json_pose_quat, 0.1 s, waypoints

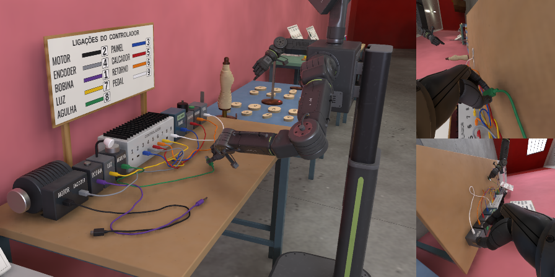R 451 -368 224, 58 5 -82, -9 100 0, 14, tips 12 21 104, 13 58 105, 6 36 62, -8 34 55, -18 33 50. L 418 290 28, 70 -8 -71, 9 100 -2, 2, tips 9 -29 104, 13 -50 105, 5 -37 53, -8 -36 47, -19 -35 42. Base. Camera -147 1719 652, 35 -88 -33, -92 -38 2
{"right": {"position": [0.451, -0.368, 0.224], "rotation": [0.304, -0.044, 0.952, 0.012], "gripper": 0.014, "thumb": [0.012, 0.021, 0.104], "index": [0.013, 0.058, 0.105], "middle": [0.006, 0.036, 0.062], "ring": [-0.008, 0.034, 0.055], "little": [-0.018, 0.033, 0.050]}, "left": {"position": [0.418, 0.290, 0.028], "rotation": [0.381, 0.038, 0.923, -0.026], "gripper": 0.002, "thumb": [0.009, -0.029, 0.104], "index": [0.013, -0.050, 0.105], "middle": [0.005, -0.037, 0.053], "ring": [-0.008, -0.036, 0.047], "little": [-0.019, -0.035, 0.042]}, "base": [0.000, 0.000, 0.000]}

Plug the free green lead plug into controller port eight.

{"right": {"position": [0.450, -0.368, 0.225], "rotation": [0.302, -0.041, 0.952, 0.012], "thumb": [0.013, 0.021, 0.104], "index": [0.012, 0.057, 0.105], "ring": [-0.008, 0.033, 0.055], "little": [-0.018, 0.033, 0.049]}, "left": {"position": [0.421, 0.286, 0.027], "rotation": [0.381, 0.046, 0.923, -0.032], "gripper": 0.000, "thumb": [0.019, -0.053, 0.094], "index": [0.018, -0.026, 0.093], "middle": [0.005, -0.038, 0.054], "little": [-0.018, -0.035, 0.042]}}
